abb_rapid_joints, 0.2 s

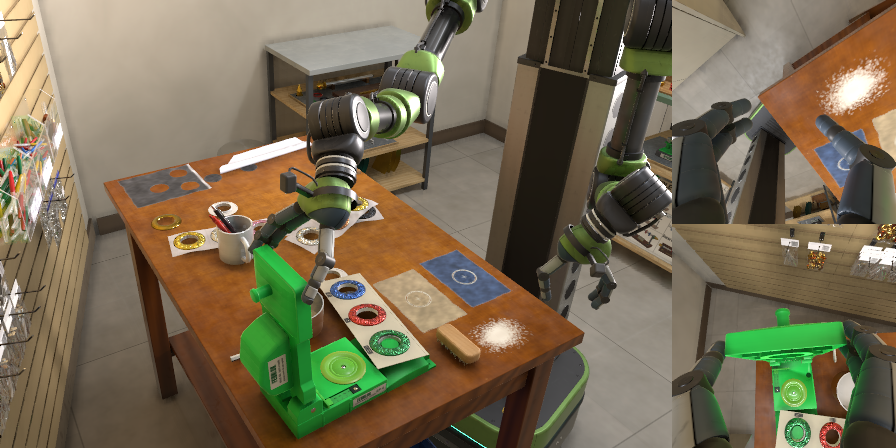R joints -18 61 48 20 -57 105, 889 27 291, 62 -14 -77, -25 -97 -2, 123, tips 0 -72 144, 12 68 146, -12 69 147. L joints 23 -8 130 41 -107 120, 397 282 92, 0 0 -100, 58 -81 0, 70, tips 0 44 144, 12 -43 145, -12 -43 145. Torso joints 599. Base. Camera 1387 572 827, -63 -57 -53, -67 74 1
T_ROB_R: MoveAbsJ [-17.9,60.8,47.5,20.4,-56.8,104.7], vmax, fine, tool0;
T_ROB_R: g_MoveTo 123.1;
T_ROB_R: Set_thumb [0.0,-71.5,144.0];
T_ROB_R: Set_index [11.5,68.4,146.2];
T_ROB_R: Set_middle [-11.5,69.0,146.9];
T_ROB_L: MoveAbsJ [23.3,-7.6,130.1,41.0,-107.1,120.1], vmax, fine, tool0;
T_ROB_L: g_MoveTo 70.2;
T_ROB_L: Set_thumb [0.0,44.4,144.2];
T_ROB_L: Set_index [11.5,-43.2,145.4];
T_ROB_L: Set_middle [-11.5,-42.6,145.1];
Set_torso [599.4];
Set_base [0.0,0.0,0.0];

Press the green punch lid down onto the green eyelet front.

T_ROB_R: MoveAbsJ [-17.2,64.2,40.3,21.8,-53.9,101.2], vmax, fine, tool0;
T_ROB_R: g_MoveTo 110.0;
T_ROB_R: Set_thumb [0.0,-70.5,145.0];
T_ROB_R: Set_index [11.5,67.4,146.2];
T_ROB_R: Set_middle [-11.5,69.0,147.9];
T_ROB_L: MoveAbsJ [23.3,-7.5,130.1,41.0,-107.2,120.2], vmax, fine, tool0;
T_ROB_L: g_MoveTo 69.8;
T_ROB_L: Set_thumb [0.0,44.1,143.8];
T_ROB_L: Set_index [11.5,-43.4,145.5];
T_ROB_L: Set_middle [-11.5,-42.5,145.2];
Set_base [-0.1,0.0,0.0];
